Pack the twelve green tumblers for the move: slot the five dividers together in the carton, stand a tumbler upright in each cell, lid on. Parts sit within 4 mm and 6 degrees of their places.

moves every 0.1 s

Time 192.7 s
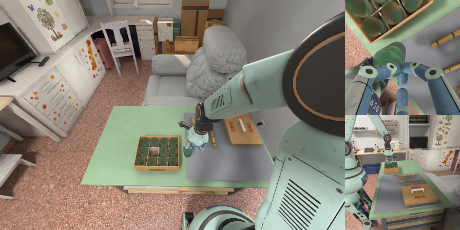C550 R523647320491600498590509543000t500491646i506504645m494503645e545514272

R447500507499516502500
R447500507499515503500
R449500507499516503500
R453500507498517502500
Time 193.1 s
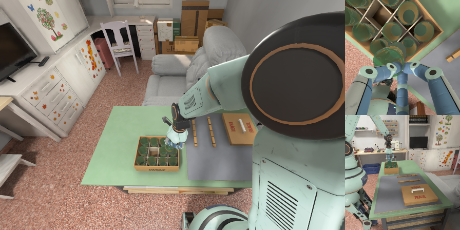C550 R503647322488599499597512523000t500491646i506504645m494503645e536517275

R462500505498517502500t500514492m512490492
R469501504499517502500
R468502504500511502500
R464504505500504501500
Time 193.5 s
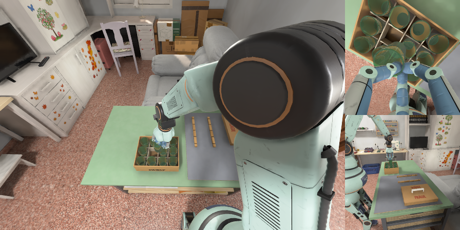C550 R486648324486599500599514500000t500491646i506504645m494503645e528520277

R471505504
R483505502
R493503501
hold
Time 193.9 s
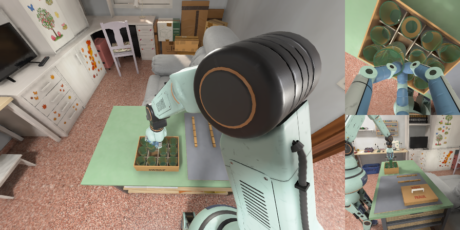C550 R479650325486599500599514500000t500491646i506504645m494503645e523523279

hold
R501505500
R501511499501500501500
R500520499
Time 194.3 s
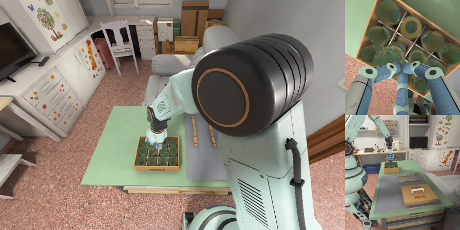C550 R479652325486599500599514500000t500491646i506504645m494503645e523524280

R499527499500500499500
R498530500500500496500
R497529500500500495500
R497522500500500496500t501514492m511489492
